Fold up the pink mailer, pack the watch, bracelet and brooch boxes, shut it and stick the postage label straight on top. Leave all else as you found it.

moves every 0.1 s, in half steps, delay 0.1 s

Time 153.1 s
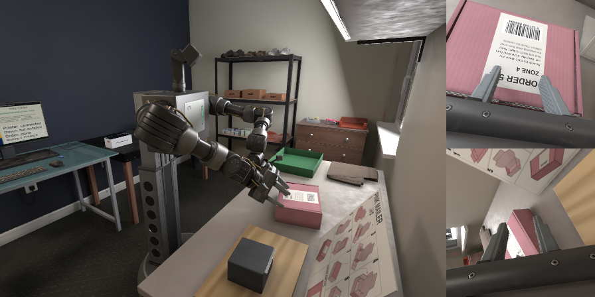C518 R557610427582558505450575457040e462534385 L576633484570567476468499405060e555555549

L501446598494504511500e543394570
L501450603494504511500e536404582
L500448600494504511500e534420598
L499452599495504514504e532440614
L500448597495504514500
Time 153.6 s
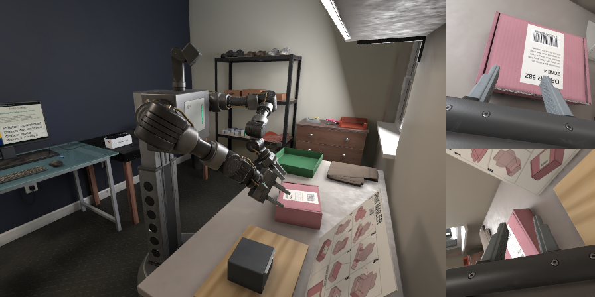C518 R557610427581558505450575457040e462534385 L576621507563571470465492407068e564533571

L501448598494504511500
L500446600494504511500
L499450592494504511500
L500466560
L499488524498500503503
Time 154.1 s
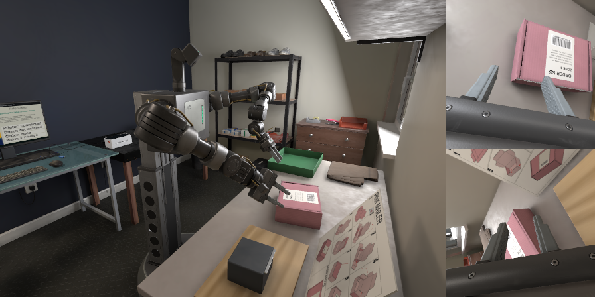C518 R557610427582558505450575457040e462534385 L577608530556575465463484408068e566525603

hold
hold
hold
hold
hold
